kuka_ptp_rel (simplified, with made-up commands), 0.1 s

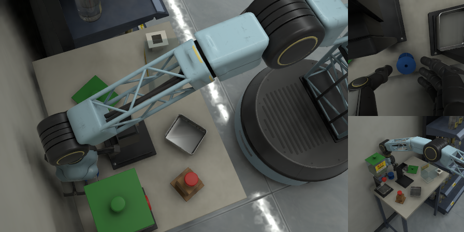R joints 2 77 8 35 -7 67 -72, 1001 -2 81, 1 1 -100, 28 96 1, 69, tips 0 -47 176, 30 45 178, 0 45 178, -30 45 178. Torso joints 583. Camera 926 232 1075, -19 -27 -94, -92 39 8

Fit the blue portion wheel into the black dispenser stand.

PTP_REL {A1 -0.02, A2 0.80, A3 -0.01, A4 -0.51, A5 -0.02, A6 -0.31, A7 -0.05}
GRIP(69.3)
